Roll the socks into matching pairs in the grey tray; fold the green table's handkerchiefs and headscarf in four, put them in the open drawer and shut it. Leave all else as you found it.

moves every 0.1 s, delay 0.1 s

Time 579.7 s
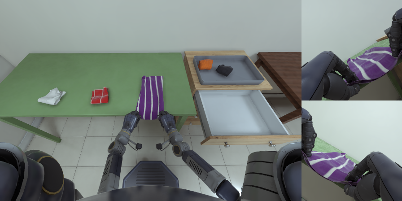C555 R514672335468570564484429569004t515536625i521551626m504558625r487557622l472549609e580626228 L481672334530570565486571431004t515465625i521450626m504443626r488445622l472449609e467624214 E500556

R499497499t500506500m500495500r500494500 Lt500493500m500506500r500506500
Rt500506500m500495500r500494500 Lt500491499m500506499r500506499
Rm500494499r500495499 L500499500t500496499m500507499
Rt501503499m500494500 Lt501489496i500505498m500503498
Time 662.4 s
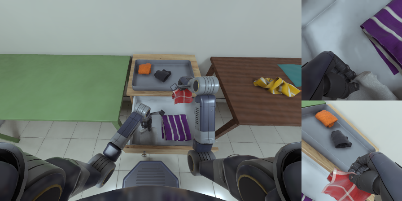C555 R543629354500600509492491599000t516561619i521574625m504572625r488569622l473571609e551631265 L498689322508585449498449414000t515462626i521448626m501450626r487453622l472452609e452632259 E500556

L500503507496499499500
L500502504498499500500
hold
hold
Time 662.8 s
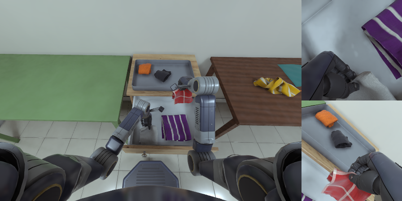C555 R543629354500600509492491599000t516561619i521574625m504572625r488569622l473571609e551631265 L498691325509582444498444417000t515462626i521448626m501450626r487453622l472452609e454631264 E500556

hold
hold
hold
hold
L500500504
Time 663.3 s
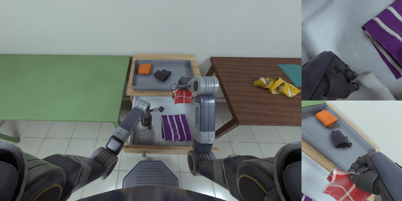C555 R543629354500600509492491599000t516561619i521574625m504572625r488569622l473571609e551631265 L498691325509582444498444417000t515462626i521448626m501450626r487453622l472452609e454631264 E500556

L500500509501500500500
L500500512502500500500
L500501513502500500500
L500502514503500500500
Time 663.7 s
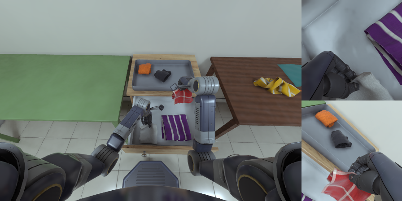C555 R543629354500600509492491599000t516561619i521574625m504572625r488569622l473571609e551631265 L498691330509583446498445416000t515462626i521448626m501450626r487453622l472452609e454630266 E500556

L500502515503500500500
L500502516504500500500
L500502518505500499500
L501503518506500500500
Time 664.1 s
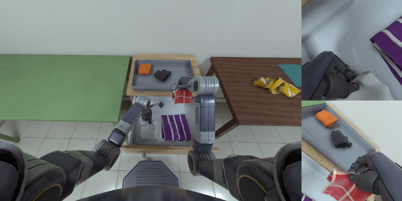C555 R543629354500600509492491599000t516561619i521574625m504572625r488569622l473571609e551631265 L498693337509586450498450414000t515462626i521448626m501450626r487453622l472452609e455628271 E500556

L501504518507500500500
L501505517507500500500
L500505516507500500500
L500505514507500499500
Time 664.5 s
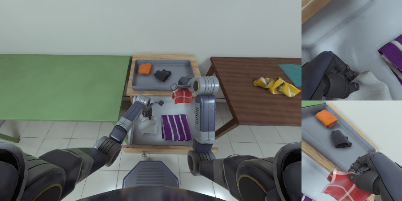C555 R543629354500600509492491599000t516561619i521574625m504572625r488569622l473571609e551631265 L499695346509591459498459409000t515462626i521448626m501450626r487453622l472452609e456627274 E500556

L500504512507500499500
L500503511507500500500
L500502509507500500500
L500502508507500500500
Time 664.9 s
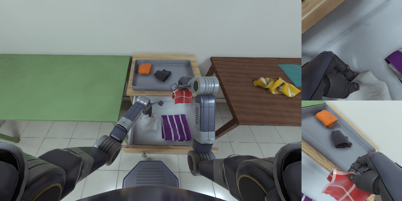C555 R543629353500600509492491599000t516561619i521574625m504572625r488569622l473571609e551631265 L499697352509594468498468405000t515462626i521448626m501450626r487453622l472452609e457626275 E500556

L500502506506500500500
L500502504505500500500
L500502503504500499500
hold
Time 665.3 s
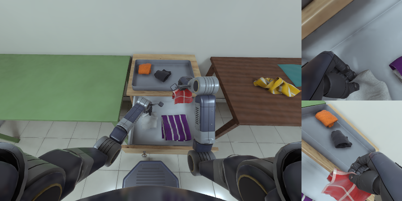C555 R543629354500600509492491599000t516561619i521574625m504572625r488569622l473571609e551631265 L499698355510597476497476403000t515462626i521448626m501450626r487453622l472452609e456627274 E500556

L499500500501500500500
hold
L500499499
hold
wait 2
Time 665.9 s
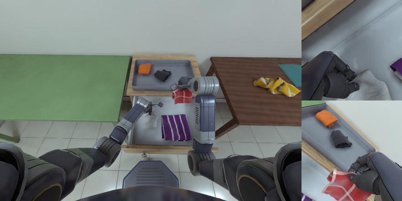C555 R543629354500600509492491599000t516561619i521574625m504572625r488569622l473571609e551631265 L499698356510597477497478403000t515462626i521448626m501450626r487453622l472452609e456627274 E500556

L499499499
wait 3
L500500500502500500500
L500501501504500500500
L500502502505500500500
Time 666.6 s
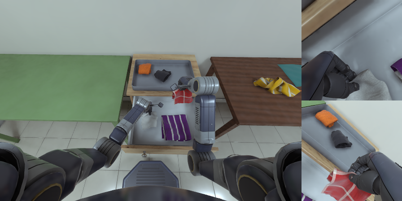C555 R543629354500600509492491599000t516561619i521574625m504572625r488569622l473571609e551631265 L499699356510597479497479402000t515462626i521448626m501450626r487453622l472452609e456627273 E500556

L500502503506500500500
L500502503506500500500
L500502503506500500500
L500502503505500499500
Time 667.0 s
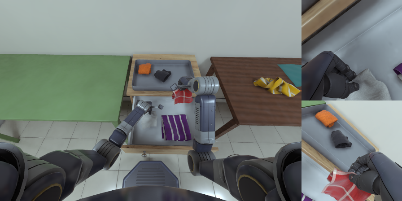C555 R543629354500600509492491599000t516561619i521574625m504572625r488569622l473571609e551631265 L499700358510599488497488401000t515462626i521448626m501450626r487453622l472452609e455628271 E500556

L500501502505500499500
hold
hold
L500500499
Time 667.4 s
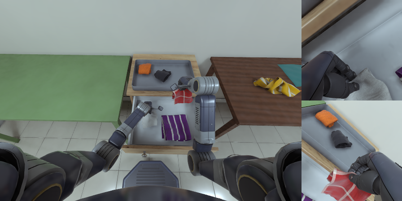C555 R543629354500600509492491599000t516561619i521574625m504572625r488569622l473571609e551631265 L499700359510599493497493400000t515462626i521448626m501450626r487453622l472452609e455629270 E500556

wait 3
L499498501504500500500t504466483i498519491m503510494r500498500l500498500
L499495502508500500500t502483492i499505497m502500497r500492500l499490501
L500496501509500500500t500504498i500490499m501487500r500483500l499483501
L500497501509500500500t500513499i500485499m502484499r500483500l500484500
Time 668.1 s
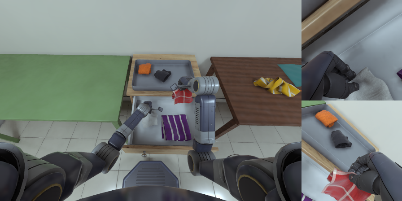C555 R543629354500600509492491599000t516561619i521574625m504572625r488569622l473571609e551631265 L499700360510599499497499400000t515462625i521447626m501449626r487450622l472449610e454629268 E500556

L500498502509499499500t500516500i500484499m502486499r501488500
L500499503510499499500t500511501i500491500m502492500r501494500l501494499
L499500502510500500500t500503500m501497500r500497500l501496499
L498499503511500500500
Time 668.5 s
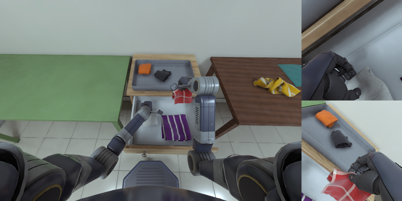C555 R543629354500600509492491599000t516561619i521574625m504572625r488569622l473571609e551631265 L499699362511599513498513401028t515475624i521431625m504432625r488433622l472433610e454631264 E500556

L498498505512500499500t500499500i500501500
L498498505511500499500
L498499505511500500500
L498499506511500500500m500501500
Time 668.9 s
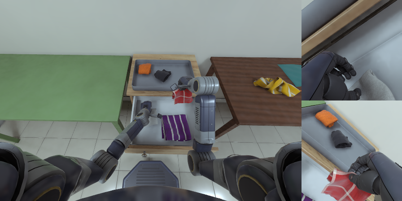C555 R543629354500600509492491599000t516561619i521574625m504572625r488569622l473571609e551631265 L498698365511595529498529404028t515474624i521432625m504432625r487432622l472430609e454631261 E500556

L497499506511500500500
L498497506510500499500
L499494505507500499500
L499490504505500500500
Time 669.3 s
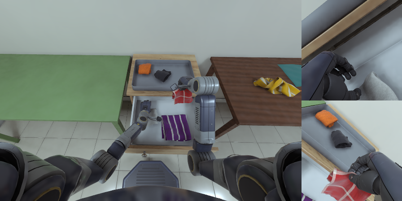C555 R543629354500600509492491599000t516561619i521574625m504572625r488569622l473571609e551631265 L497698368511589544498544410027t515474624i521432625m504432625r487432622l472430609e454631261 E500556

L499487500504500500500
L499485495503500500500
L499483489500500500500
L499481483497500500500
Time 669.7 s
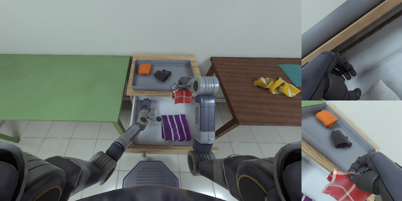C555 R543629354500600509492491599000t516561619i521574625m504572625r488569622l473571609e551631265 L497693368511586549498549413027t515474624i521432625m504432625r487432622l472430609e452632259 E500556

L499479479494500500500
L499478477492499500500
L499474474490500501500
L499469472488501501500
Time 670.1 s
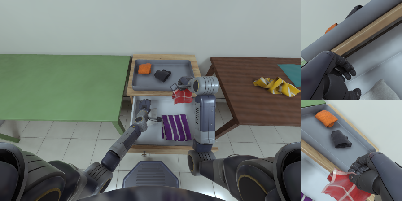C555 R543629354500600509492491599000t516561619i521574625m504572625r488569622l473571609e551631265 L497684360511590542499542409027t515474624i521432625m504432625r487432622l472430609e450633249 E500556

L499464474487500500500
L500461478486500500500
L501472486490501501500
L501489494
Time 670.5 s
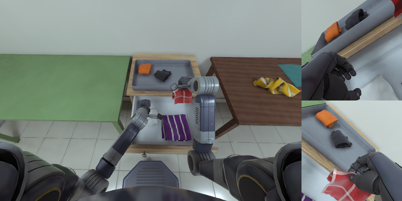C555 R543629354500600509492491599000t516561619i521574625m504572625r488569622l473571609e551631266 L496669348511596524499524403027t515474624i521432625m504433625r487432622l472430609e447633244 E500556

hold
hold
hold
L494491497
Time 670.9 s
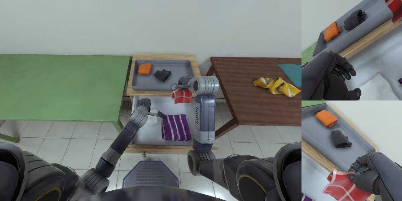C555 R543629354500600509492491599000t516561619i521574625m504572625r488569622l473571609e551631265 L496666347511597520497521402027t515474624i521432625m504433625r487432622l472430609e448633245 E500556

L489481495499501501500
L485477493498502502500
R499499498 L482476492498502502500
R494501494 L478478491498502502500
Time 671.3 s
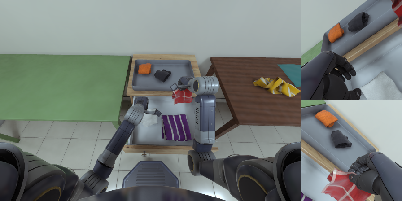C555 R543629354500600509492491599000t516561619i521574625m504572625r488569622l473571609e551631265 L491658344509598519495519402027t515474624i521432625m504433625r487432622l472430609e447633243 E500556

R489503489499501500500 L475480490499502502500
R486504485498501500500 L471481489500502501500
R483504484498501500500 L467483488500503500500
R482505484498501500500 L464484488500503500500
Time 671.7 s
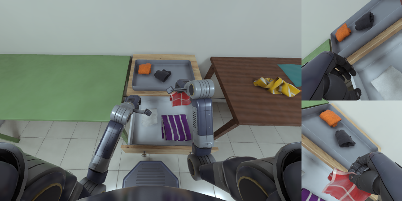C555 R538631349500600507493493600000t516561619i521574625m504572625r488569622l473571609e551631262 L479649340508598517492518402027t515474624i521432625m504433625r487432622l472430609e446633239 E500556

R481506483498500500500 L461485488500503501500
R480507482497500500500 L460487488500504501500
R478509481497501500500 L460491487500504501500
R477510481498501500500 L460495488500503501500
